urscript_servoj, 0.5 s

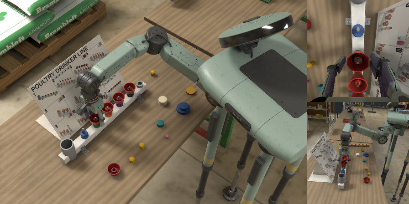R joints -15 108 -88 89 -72 92 -1, 490 479 101, 0 0 -100, 97 26 0, 67. Torso joints 591. Base. Camera -473 857 1528, 50 -35 -79, -58 -81 0
servoj([-0.2614, 1.8883, -1.5390, 1.5512, -1.2560, 1.6048, -0.0110])
rq_move(112)
set_torso([0.591])
set_base([0.000, 0.000, 0.0000])

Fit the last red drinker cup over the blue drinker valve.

servoj([-0.3006, 1.9593, -1.4811, 1.5070, -1.1892, 1.6759, 0.0114])
rq_move(93)
